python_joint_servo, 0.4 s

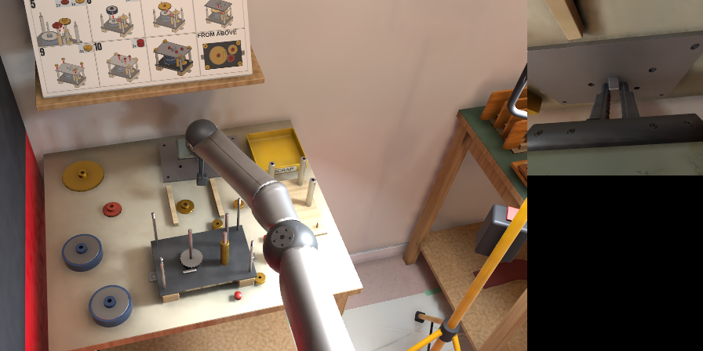R joints 7 85 65 31 -83 52 -149, 893 82 24, 56 -3 -83, 5 100 0, 14. Torso joints 532. Base. Camera -130 236 1100, 63 -21 -74, -25 -97 6
arm.servo_j([0.115, 1.480, 1.143, 0.535, -1.454, 0.907, -2.595])
arm.gripper.move(0.014)
torso.move(0.532)
base.move(0.000, 0.000, 0.000)

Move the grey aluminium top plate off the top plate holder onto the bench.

arm.servo_j([0.114, 1.480, 1.143, 0.533, -1.454, 0.908, -2.596])
arm.gripper.move(0.024)
